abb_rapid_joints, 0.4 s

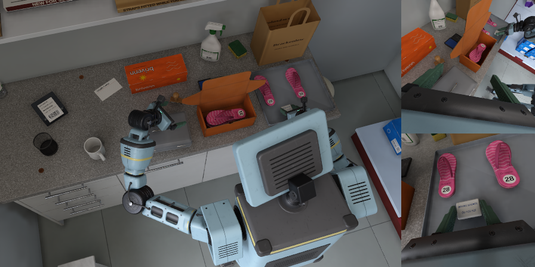R joints 25 34 -15 114 -157 71 22, 527 -299 36, 72 7 -69, 9 -100 -1, 55. L joints 70 52 -29 93 -81 87 -33, 522 288 285, 31 -67 -67, -91 -41 0, 110. Torso joints 506. Base. Camera -140 418 1638, 37 -14 -92, -27 -96 4
T_ROB_R: MoveAbsJ [24.7,33.7,-15.0,113.7,-156.5,71.3,21.9], vmax, fine, tool0;
T_ROB_R: g_MoveTo 54.5;
T_ROB_L: MoveAbsJ [70.4,52.4,-29.0,92.8,-80.7,86.5,-32.7], vmax, fine, tool0;
T_ROB_L: g_MoveTo 110.0;
Set_torso [506.3];
Set_base [0.0,0.0,0.0];

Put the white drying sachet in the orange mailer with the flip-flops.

T_ROB_R: MoveAbsJ [31.1,35.8,-14.3,118.4,-147.6,78.4,18.4], vmax, fine, tool0;
T_ROB_R: g_MoveTo 53.1;
T_ROB_L: MoveAbsJ [70.3,52.3,-29.0,92.8,-80.7,86.5,-32.8], vmax, fine, tool0;
Set_base [0.1,0.1,0.0];
